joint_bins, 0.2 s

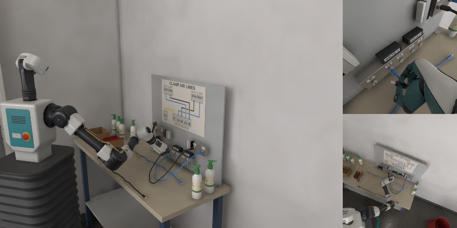R joints 4 47 95 14 -74 122, 473 -567 97, 61 10 -79, -15 -96 -24, 1, tips 17 34 106, 18 56 108, 7 45 62, -10 43 56, -22 42 51. Torso joints 401. Base. Camera -1163 -1034 809, 94 23 -26, 24 -97 0

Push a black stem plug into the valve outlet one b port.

142 123 109 118 116 138 0 128 128 128 128 128 128 128 128 128 128 128 128 128 128 128 128 128 128 128
